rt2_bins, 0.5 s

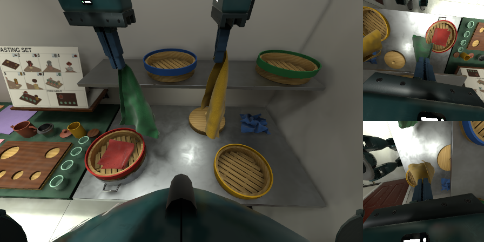R 466 -94 481, 0 0 -100, 100 0 0, 2. L 422 147 484, 1 -1 -100, 17 98 -1, 3. Base. Head 0 46. Camera 110 1 611, 70 0 -72, 0 -100 0

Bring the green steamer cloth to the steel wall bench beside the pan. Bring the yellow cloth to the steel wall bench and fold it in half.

0 128 128 128 128 128 128 246 128 128 128 128 128 128 243 127 106 128 128 128
